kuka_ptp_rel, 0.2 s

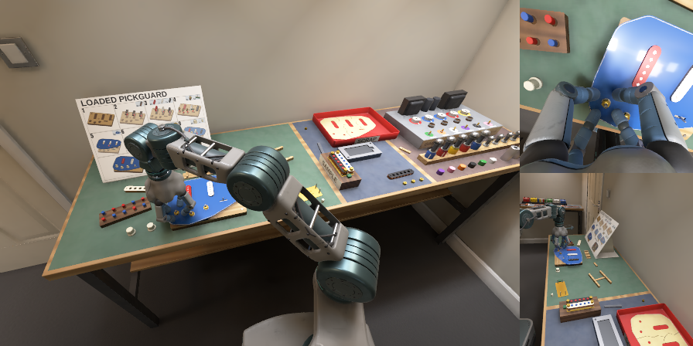R joints 13 -74 45 54 -1 81 166, 459 402 42, 0 0 -100, -24 -97 0, 35, tips 0 -28 156, 27 0 156, 0 26 156, -27 0 156. Torso joints 438. Base. Head -3 44. Camera 21 159 614, 72 -3 -69, -5 -100 0

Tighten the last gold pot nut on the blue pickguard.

PTP_REL {A1 -0.23, A2 0.28, A3 -0.35, A4 -0.15, A5 0.00, A6 0.47, A7 -0.04}
GRIP(40.0)
SET_thumb({thumb_x 0.0, thumb_y 8.0, thumb_z -2.8})
SET_index({index_x -12.7, index_y 0.0, index_z -4.4})
SET_middle({middle_x 0.0, middle_y -12.8, middle_z -4.5})
SET_ring({ring_x 14.5, ring_y 0.0, ring_z -4.3})
